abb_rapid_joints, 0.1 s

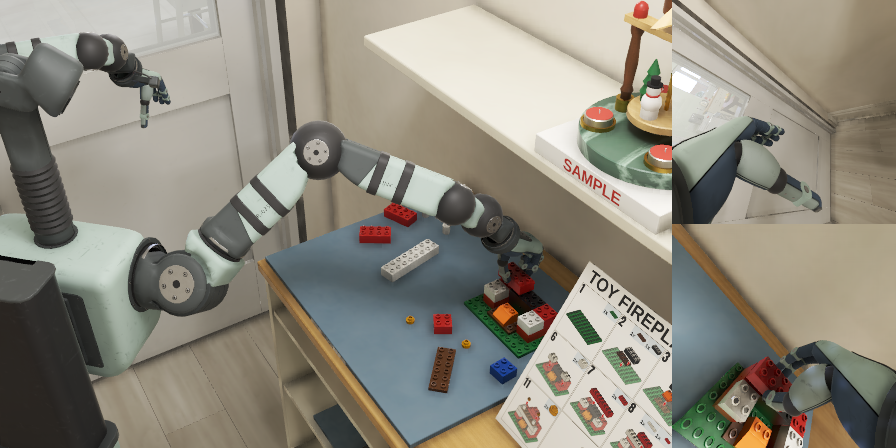R joints 144 33 -76 80 -41 -13 5, 342 -710 86, 0 -1 -100, 69 -72 1, 26, tips 13 20 104, 20 59 105, 5 59 105, -8 36 47. L joints 155 10 53 94 57 -26 -8, 516 60 234, 0 0 -100, -100 0 0, 81, tips 13 10 103, 18 -89 104, 3 -89 105, -11 -90 102. Torso joints 649. Base. Camera -806 -761 1063, 75 25 -61, 28 -96 -5
T_ROB_R: MoveAbsJ [143.9,32.9,-75.7,79.9,-41.0,-12.8,5.5], vmax, fine, tool0;
T_ROB_R: g_MoveTo 26.4;
T_ROB_R: Set_thumb [12.6,19.8,104.2];
T_ROB_R: Set_index [19.5,59.0,105.2];
T_ROB_R: Set_middle [5.5,58.8,105.2];
T_ROB_R: Set_ring [-8.4,35.6,47.4];
T_ROB_L: MoveAbsJ [154.9,10.1,52.7,93.5,56.5,-25.5,-8.0], vmax, fine, tool0;
T_ROB_L: g_MoveTo 80.6;
T_ROB_L: Set_thumb [12.6,10.3,103.3];
T_ROB_L: Set_index [17.8,-89.0,104.3];
T_ROB_L: Set_middle [3.4,-89.5,105.3];
T_ROB_L: Set_ring [-10.6,-90.1,102.1];
Set_torso [648.7];
Set_base [0.0,0.0,0.0];

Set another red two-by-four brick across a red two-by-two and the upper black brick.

T_ROB_R: MoveAbsJ [143.8,33.0,-75.6,79.6,-40.9,-13.1,5.7], vmax, fine, tool0;
T_ROB_R: g_MoveTo 11.8;
T_ROB_R: Set_thumb [13.8,37.7,99.1];
T_ROB_R: Set_index [18.5,49.7,103.1];
T_ROB_R: Set_middle [5.1,49.3,102.2];
T_ROB_R: Set_ring [-8.4,35.6,47.3];
T_ROB_L: MoveAbsJ [154.9,10.0,52.8,93.5,56.6,-25.5,-8.0], vmax, fine, tool0;
